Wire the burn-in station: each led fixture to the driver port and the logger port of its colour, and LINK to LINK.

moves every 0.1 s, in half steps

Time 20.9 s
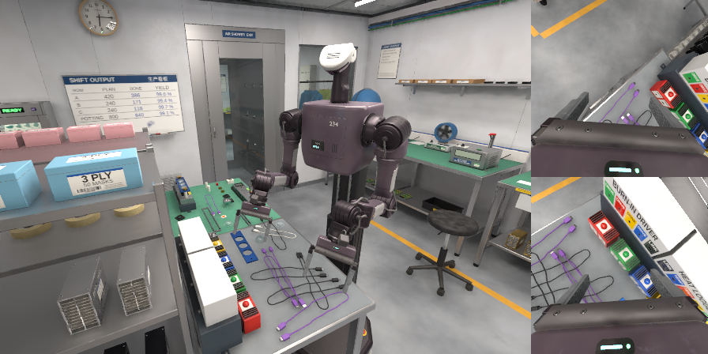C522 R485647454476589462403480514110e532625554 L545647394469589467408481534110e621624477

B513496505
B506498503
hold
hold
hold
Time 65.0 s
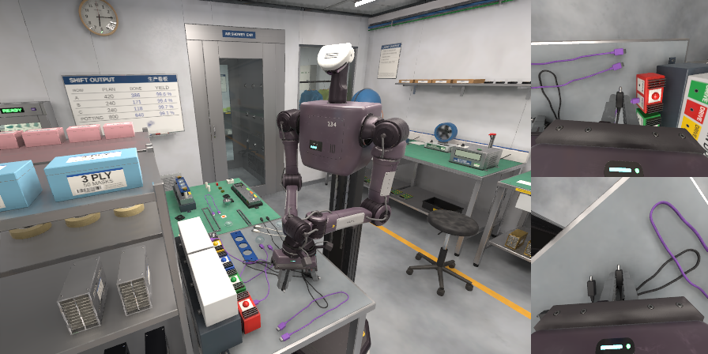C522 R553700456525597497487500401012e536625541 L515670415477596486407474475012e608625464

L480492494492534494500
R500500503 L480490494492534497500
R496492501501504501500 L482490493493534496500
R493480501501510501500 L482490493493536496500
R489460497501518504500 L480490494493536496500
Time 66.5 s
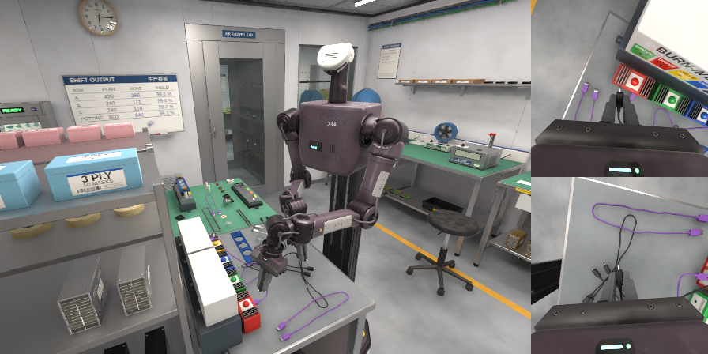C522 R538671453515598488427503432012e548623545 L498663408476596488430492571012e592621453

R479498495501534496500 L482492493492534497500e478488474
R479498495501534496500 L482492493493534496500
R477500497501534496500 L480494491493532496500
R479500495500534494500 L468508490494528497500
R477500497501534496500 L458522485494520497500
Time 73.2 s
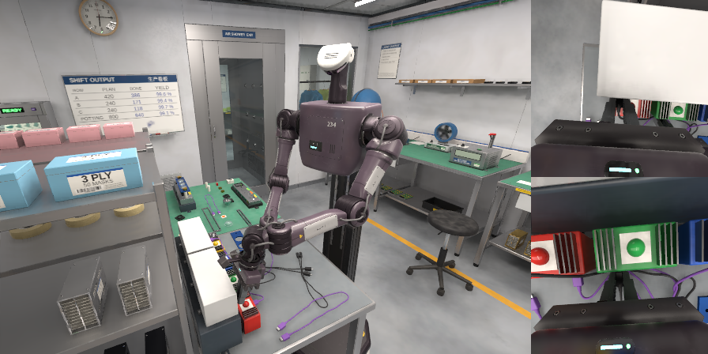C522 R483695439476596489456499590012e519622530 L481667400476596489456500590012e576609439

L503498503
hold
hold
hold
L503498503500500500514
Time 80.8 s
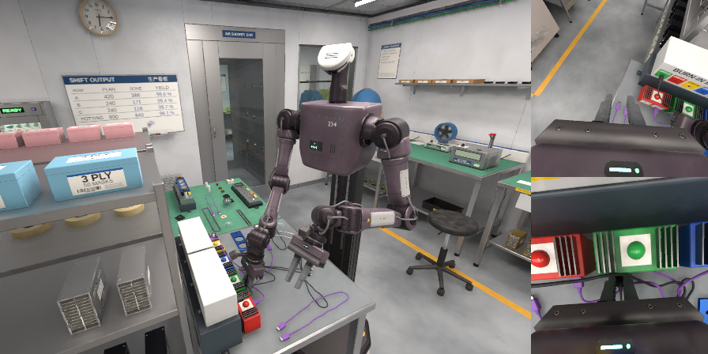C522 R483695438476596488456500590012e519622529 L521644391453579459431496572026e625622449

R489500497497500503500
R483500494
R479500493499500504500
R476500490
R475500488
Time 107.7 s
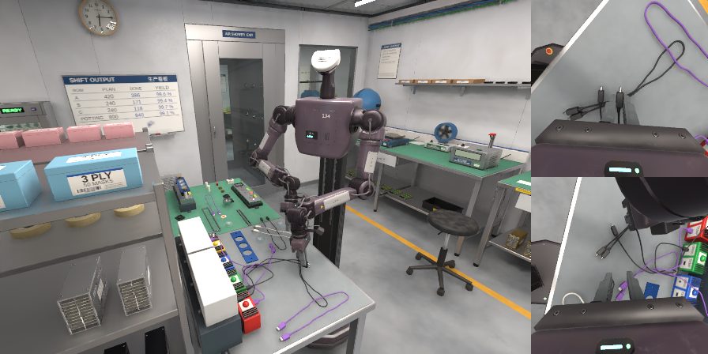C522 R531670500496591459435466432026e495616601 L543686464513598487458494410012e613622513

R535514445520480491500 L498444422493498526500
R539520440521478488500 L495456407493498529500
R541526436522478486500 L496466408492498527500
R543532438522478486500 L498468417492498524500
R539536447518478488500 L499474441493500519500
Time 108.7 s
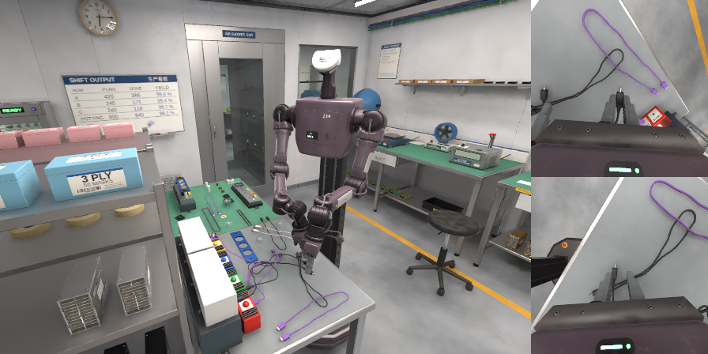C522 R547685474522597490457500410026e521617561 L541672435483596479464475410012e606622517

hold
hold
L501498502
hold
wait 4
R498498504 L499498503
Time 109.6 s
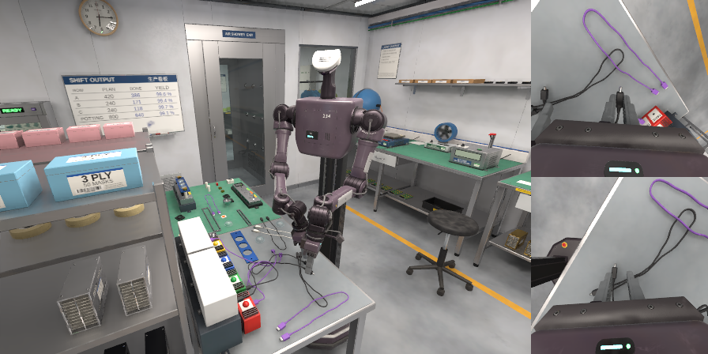C522 R547685475522597490457500410026e521617561 L541672435483596479464475410012e606622517

hold
hold
hold
R502506506500506500500
R501514509500510500500
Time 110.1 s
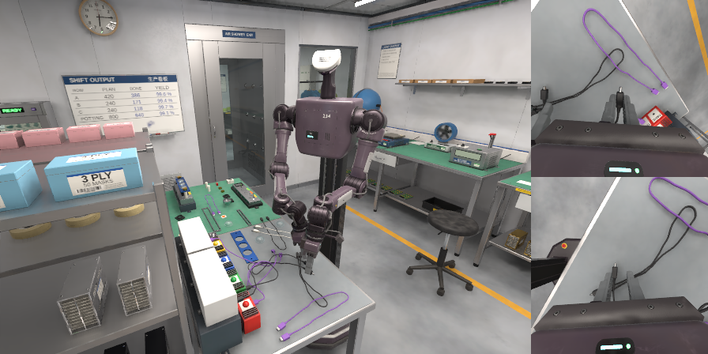C522 R547686475522597489455500411026e521617562 L541672435483596479464475410012e606622517

R501526516500518500500
R502536518499526498500
R501544516499524498500
R502546511500516500500
R500540507
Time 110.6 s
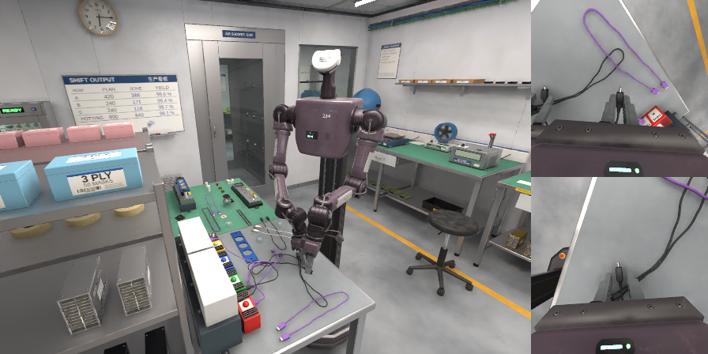C522 R547697479520597486439501421026e520620568 L541672435484596479464475410012e606622517

R499526503
R501512502497500499500
hold
R501502502500500500475
hold
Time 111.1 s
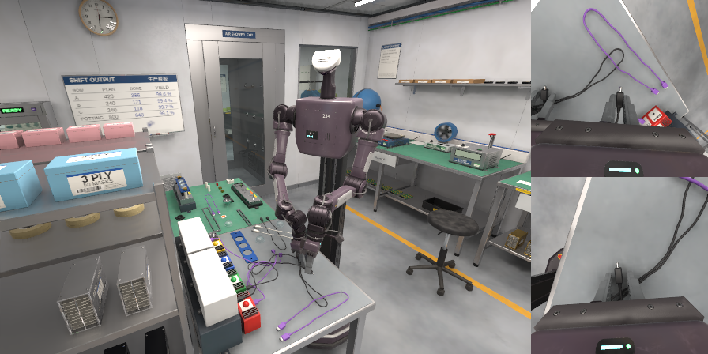C522 R547700478520597485439500421025e519620567 L541672435484596479464475410012e606622517

hold
hold
hold
hold
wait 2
R502490503500504500500 L506496506500504500500
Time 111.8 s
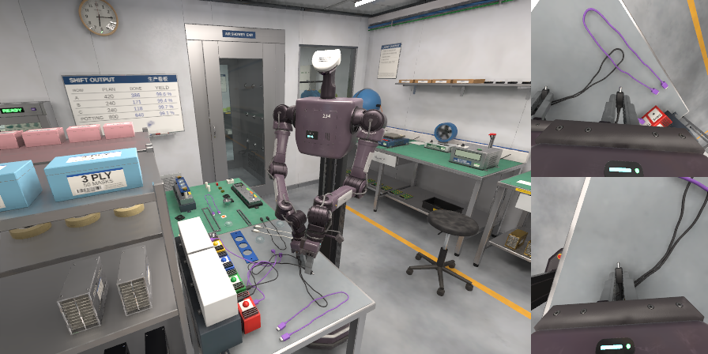C522 R547700478520597485439500421012e519620567 L541672435483596479464475410012e606622517

R502476503500508500500 L512494511497508499500
R501452504498514501500 L521490517495516496500
R498434508498520504500 L530486523492526496500
R497430517498526504500 L537484530492530496500
R493432526497532502500 L540484531491532494500
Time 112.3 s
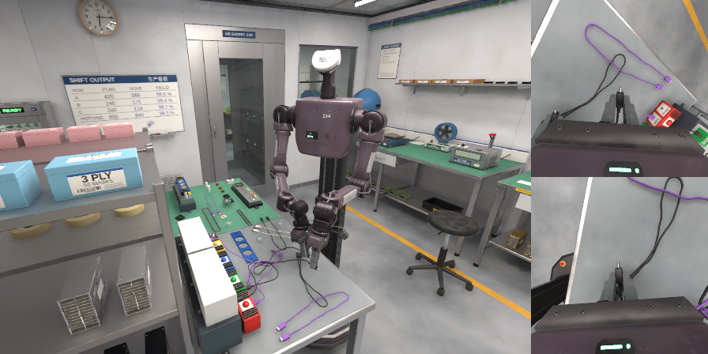C522 R546686480515597481427498432012e522622575 L548669440482596478447471420012e614624523

R493440536495534503500 L539484529490534492500
R493448543494534502500 L537484530490534492500
R494452545494534502500 L539484529490532492500
R492454546494532502500 L540484531490532492500
R492454546493532500500 L540484531492534491500
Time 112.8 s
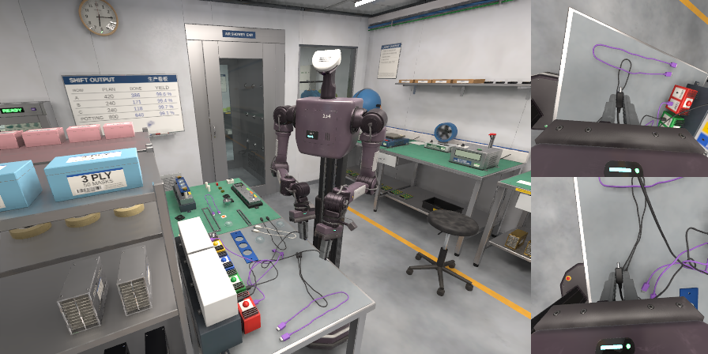C522 R544671491506596472409493459012e523625592 L559665448481595474423469445012e626625532

R494454545492532498500 L539484529492534491500
R493456541492530498500 L539484529490532492500
R494464538494526499500 L539484529490532492500
R496474527496518498500 L536486529492530491500
R498484516497512499500 L531488525493526493500
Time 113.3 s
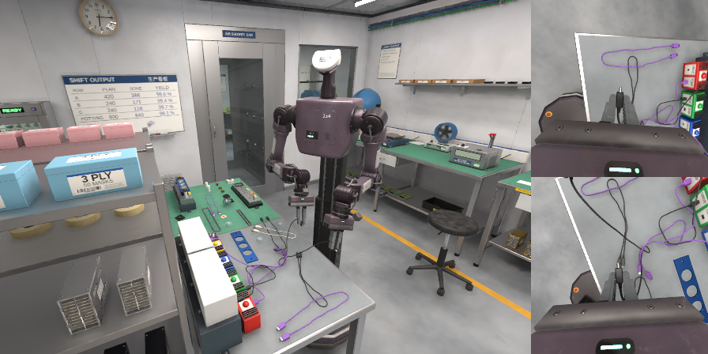C522 R543661501499594465401493484012e516623604 L569661456480594471407473474012e634623543

R500492507 L523492516494520494500
L514494510496512498500
R501500502 L507496507
L502498503
hold
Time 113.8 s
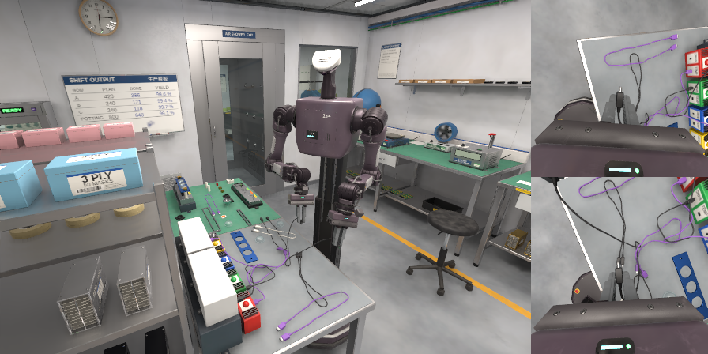C522 R543660502498593465401493487012e515623604 L573660458479593471405474485012e635622548

hold
hold
hold
hold
hold
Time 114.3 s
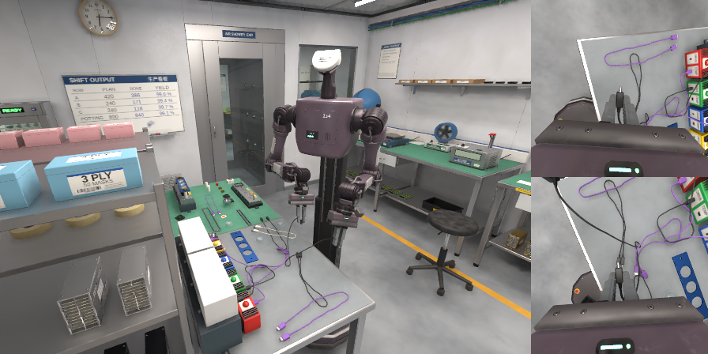C522 R543660502498593465401493487012e515623604 L573660458479593471405474485012e635622548

hold
hold
B502503495
B506511484
B512520470
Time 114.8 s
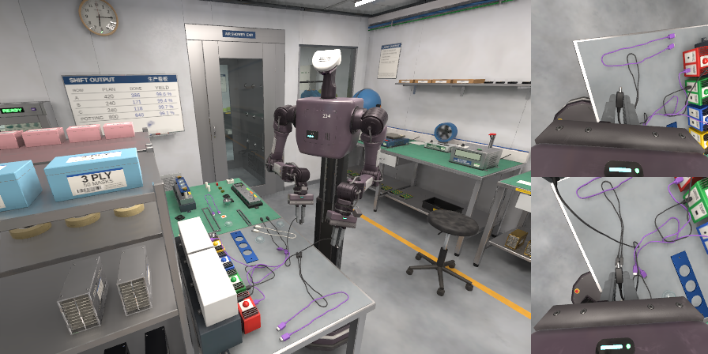C522 R541660501497593464401493490012e516623604 L570659457479593471404474488012e636622545

B518529457
B524536446
B528542438
B530545432
B531546430
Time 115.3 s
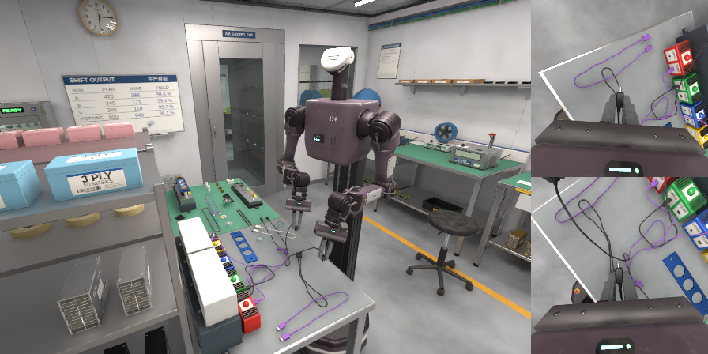C522 R534660487488594467401492513012e532623595 L552660437472593477404474510012e636622512

B531545430
B529543433
B526539439
L501498506 B522534448
B517527459
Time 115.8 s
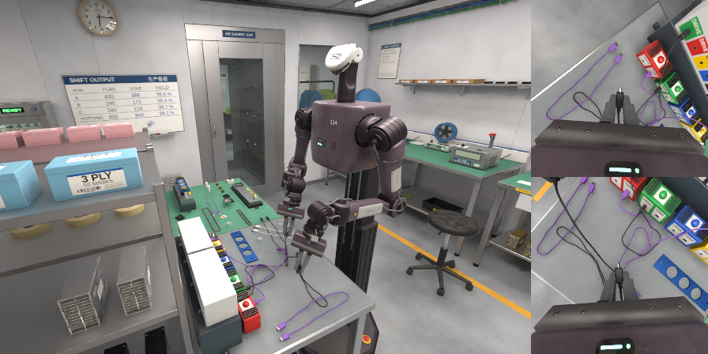C522 R523660477481594470407493536012e547623581 L529660424468593484409474532012e628622475

B511519472
B505509487
hold
hold
hold
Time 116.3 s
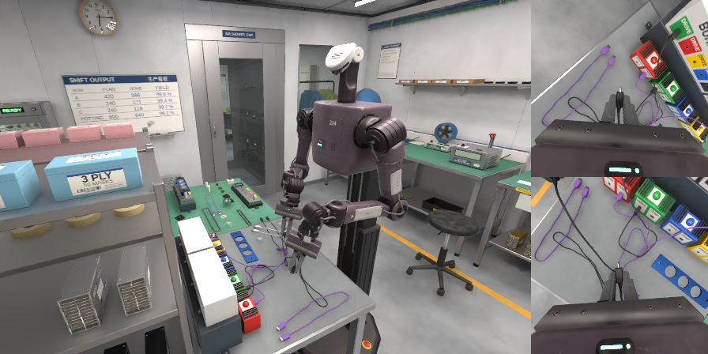C522 R522660477480593471408493539012e550622578 L526660423467593485410474536012e625622468

hold
hold
hold
hold
hold
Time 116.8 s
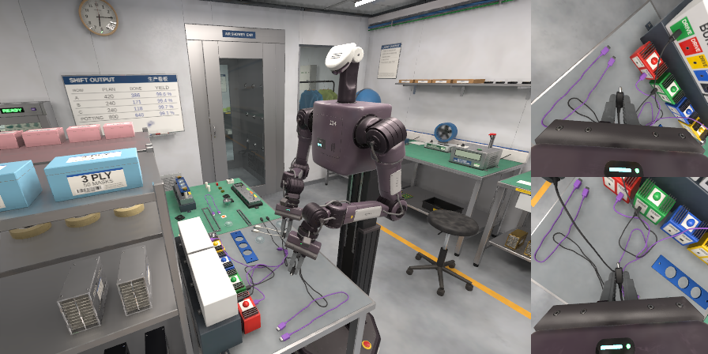C522 R522660476480594471408493539012e550623578 L525660422467593485410474536012e625622468

hold
hold
hold
hold
R496500500500504500500
R486500498499510497500 L499498502
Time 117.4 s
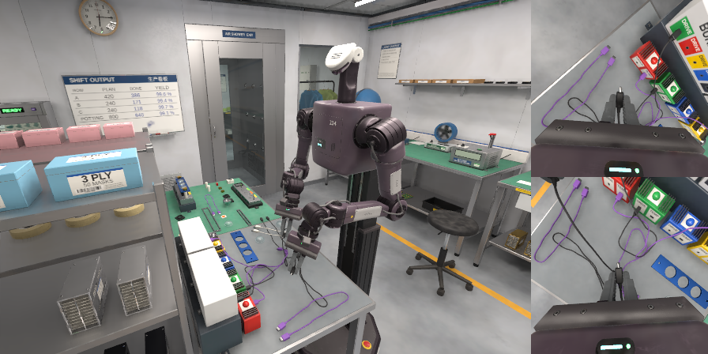C522 R521660476480594471409493540012e550623578 L525660423467593485410474536012e625622468

R471498495498518495500 L491498505498504499500
R460498492497526492500 L480500508497510496500
R450498489497532492500 L461500512495518496500
R445500490497534492500 L443500517492526494500
R443500490497534492500 L432500523491532491500
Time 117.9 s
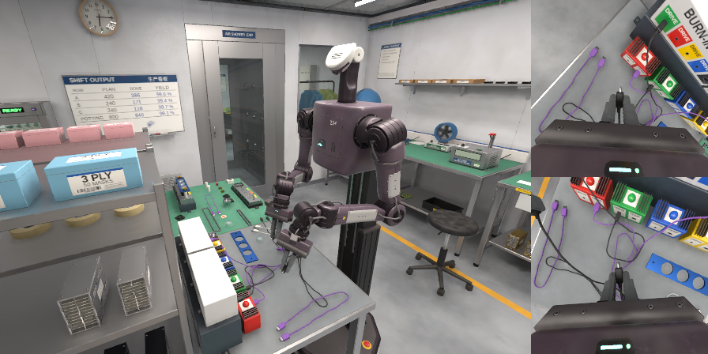C522 R509660473480594474422500562012e553624569 L517660425469594486415479548012e619624460

R444498491496534494500 L426500525491534491500
R444500491496536494500 L425500528491534491500
R444508491498536495500 L425500528491534491500
R444526491500534496500 L425500527493534492500
R445548490500530496500 L424500526493534492500
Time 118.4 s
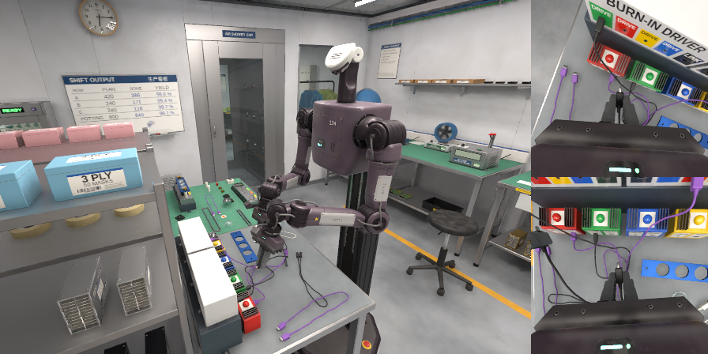C522 R493663470478595480447506585012e547624560 L495661432473595487434491575012e598624450

R459572494504520497500 L424500526493534492500
R472586498506510501500 L423504523493532492500
R480590500507504503500 L430516513496524494500
R481586498505502503500 L437524501497516496500
R475568492504500502500 L456524495498508499500
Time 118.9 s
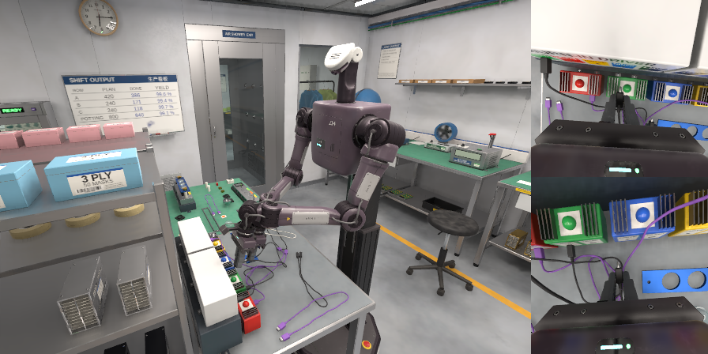C522 R484686469476596488457501590012e538622556 L474665436477597488455500589012e577619447

R468548487 L477516493
R468530498 L491508496
R472516513500500500500
R477506525
R484502528
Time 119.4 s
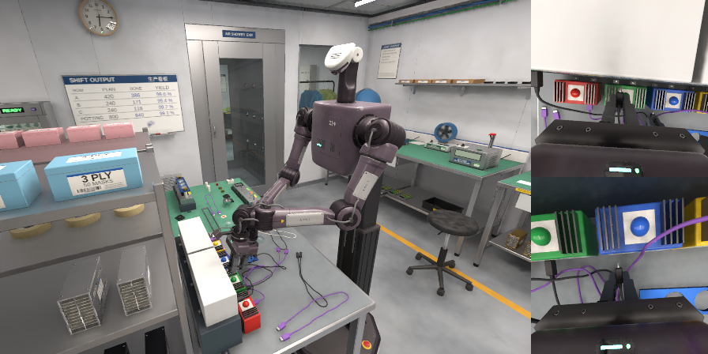C522 R475695470476596488456500590012e534621552 L471667435477597488456500590012e574617446

R497498512
R510498494
R510498489
hold
R502498501
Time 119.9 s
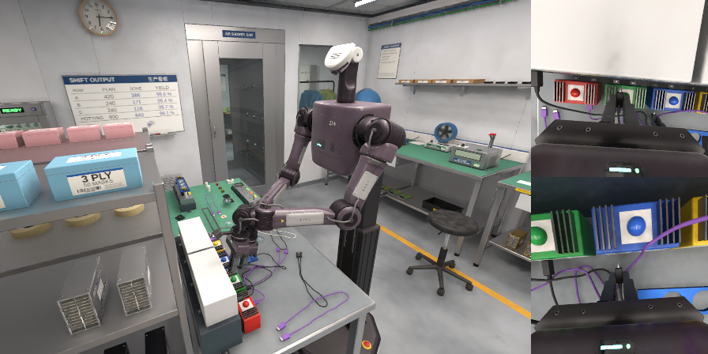C522 R475695470476596488456500590012e534621552 L471667435477597488456500590012e574617446

hold
hold
hold
hold
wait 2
R503498499
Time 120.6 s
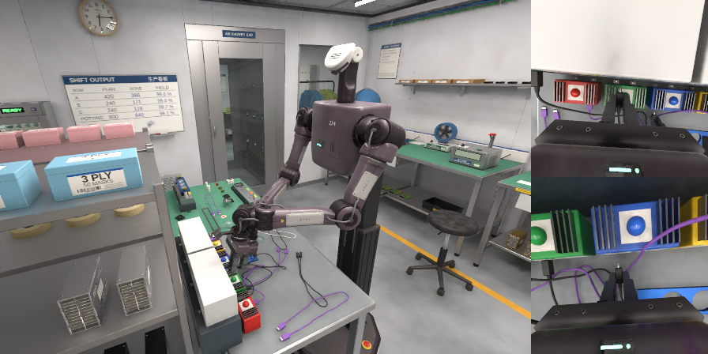C522 R475695470476596488456500590012e534621552 L471667435477597488456500590012e574617446

hold
hold
hold
R494498499 L498498495
R487498498 L494498490
R486498496 L489498490
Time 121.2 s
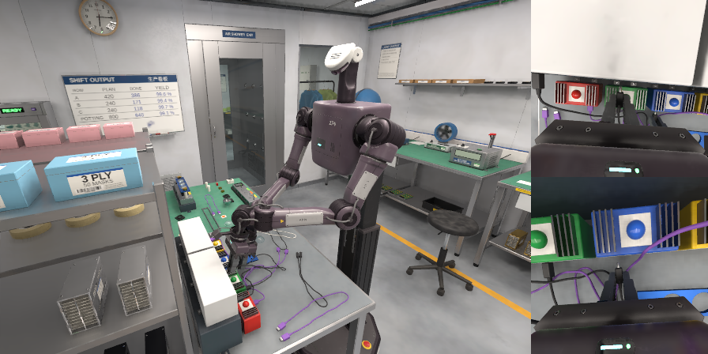C522 R474695469476596488456500590012e533620551 L470667434477597488456500590012e573616446

R487498494 L488500492
R487498494 L487498494499502502500
R486498496 L487498494
R484498492499498502500 L484498492
R477498487498500504500 L478496490500500504500
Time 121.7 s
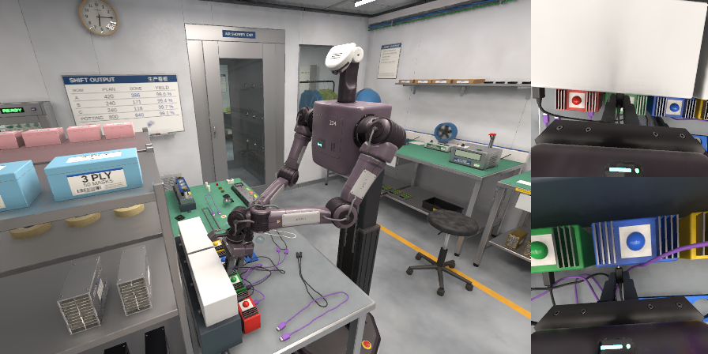C522 R471695468476597489456500590012e531619548 L467668432477597488457500590012e569614445

R474500485 L475498488
R470500484496500505500 L471498486497500505500
L477498489
R477498487
hold
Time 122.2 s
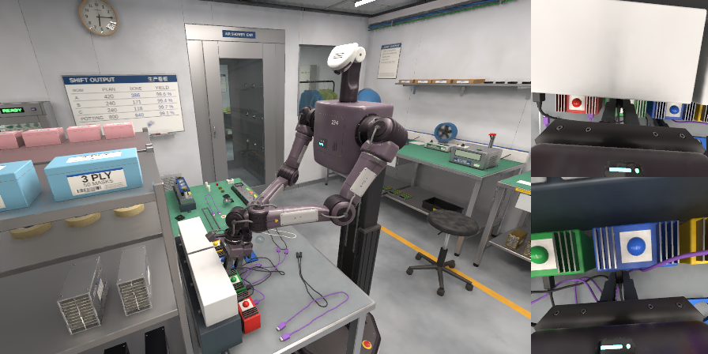C522 R470695468476596489456499590012e530618545 L465668431477597488457501590012e566613445

hold
R485498490 L484498492499500506500
R492498494496500503500 L491498496500500504500
R499498497497500501500 L498496499501500503500
R504498500500500500500 L504496502
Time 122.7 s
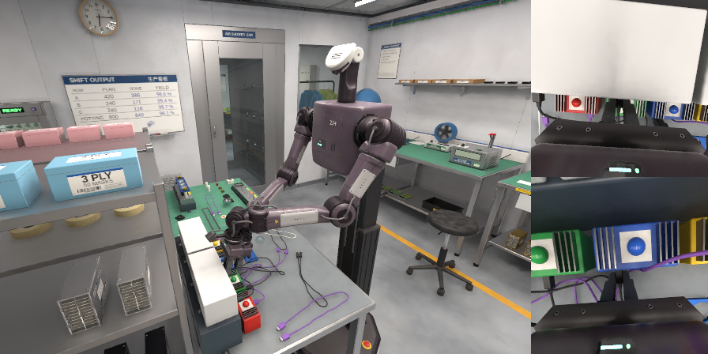C522 R470695468476597489456500590012e530619547 L465668431477597489457500590012e568614445

R504498500 L505496503499500502500
R504498500
hold
hold
R504498502498500499514 L505496503500500500514
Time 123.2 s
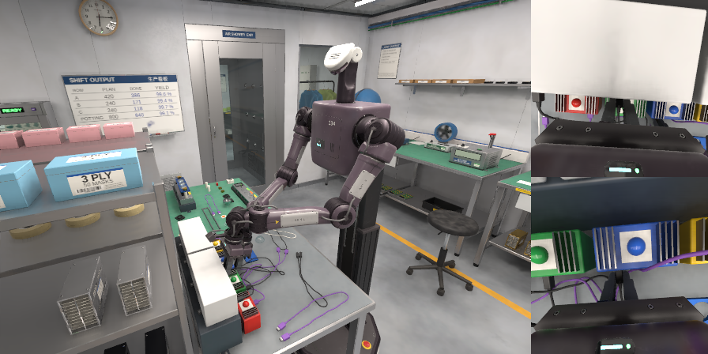C522 R470695468476597489456499590012e531619548 L465668431477597489457500590012e569614445

hold
L505496503
hold
hold
hold
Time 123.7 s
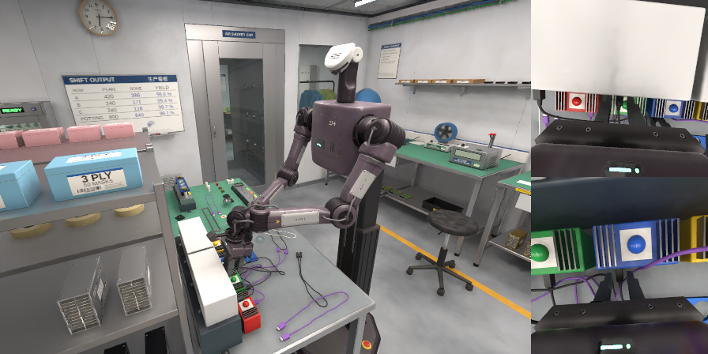C522 R470695468477597488456500590026e531619548 L466667432477597489457500590026e569615445

R502492501 L502494501
R505480503 L503482504
R510460507 L512464508500502500500
R514438513497502501500 L522444515500506500500
R518424522493508501504 L529448527498514499504
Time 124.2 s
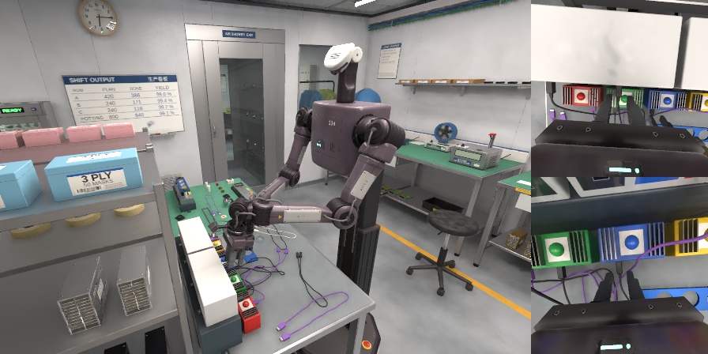C522 R472684470476596487457502590026e534621551 L469658434476597490460500592026e571616447

R517416535489514499500 L533472542496524500500
R514420549487520498500 L532494549494532499500
R514434564486528496500 L531504548495536497500
R514454573486534496500 L531506548495536497500
R515470576489536495500 L531506548494534499500
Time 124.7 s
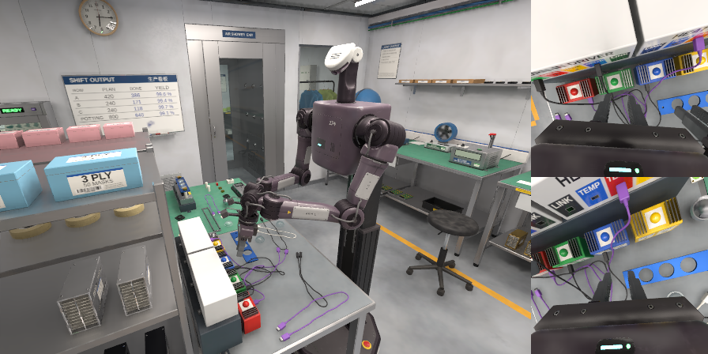C522 R477666485475595481481514597030e549624562 L477657447474596492490506599030e579620451

R516484578492536494500 L531506546494534499500
R518492579494536495500 L533508547494536499500
R516498578495536497500 L533508547494536499500
R517500577493536497500 L531506548496534500500
R518500579494536495500 L531506548496534500500
